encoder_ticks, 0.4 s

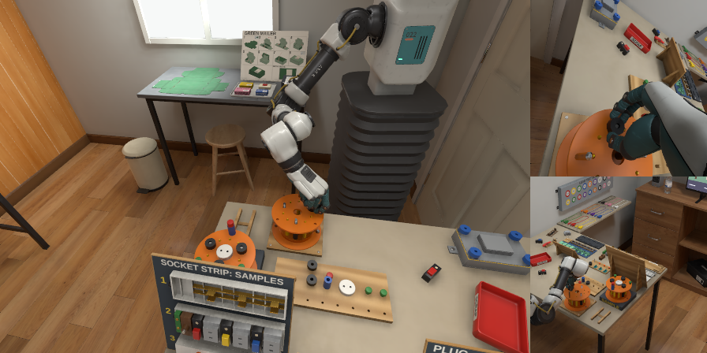R joints 12 40 107 70 -87 -43, 437 -315 112, -1 0 -100, 51 86 0, 19, tips 15 32 124, 24 65 125, 6 66 125, -10 40 59, -21 40 54. Torso joints 387. Base. Camera 978 -398 685, -76 -6 -65, -5 100 -4
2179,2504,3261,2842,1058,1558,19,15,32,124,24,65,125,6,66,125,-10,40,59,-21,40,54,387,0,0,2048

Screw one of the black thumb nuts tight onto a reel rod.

2062,2405,3412,2415,1152,2097,4,16,45,120,22,55,123,5,58,122,-10,41,57,-21,41,52,387,0,0,2048
